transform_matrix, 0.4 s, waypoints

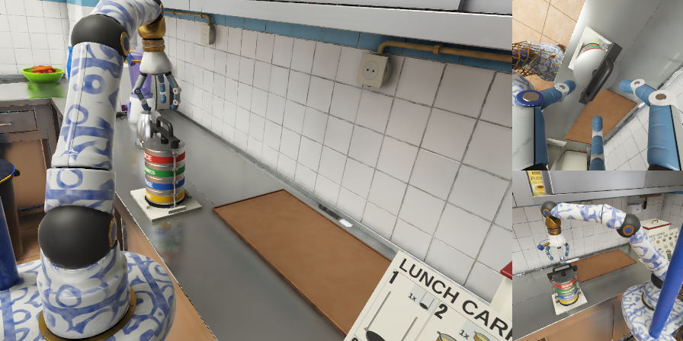R 378 432 336, 11 0 -99, 99 0 11, 74, tips 0 -45 146, 39 22 146, -39 22 147. Base. Camera -12 -524 600, 57 71 -41, 80 -59 10
matrix: 0.004 0.994 0.111 0.378 1.000 -0.004 0.001 0.432 0.001 0.111 -0.994 0.336; gripper: 0.074; thumb: 0.000 -0.045 0.146; index: 0.039 0.022 0.146; middle: -0.039 0.022 0.147
base: 0.000 0.000 0.000

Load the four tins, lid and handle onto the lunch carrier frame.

matrix: 0.005 0.994 0.109 0.301 1.000 -0.005 -0.003 0.432 -0.003 0.109 -0.994 0.351; middle: -0.039 0.023 0.146
